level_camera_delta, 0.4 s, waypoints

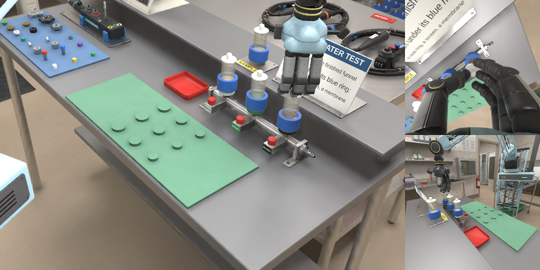R 241 580 974, 0 100 1, 1 1 -100, 10, tips 0 -16 176, 30 9 177, 0 17 178, -30 9 177. Camera 1626, 2 60 80, 100 -4 0

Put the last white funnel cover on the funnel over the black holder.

R500504500500500500490t500502500i500500501m500497499r500500501
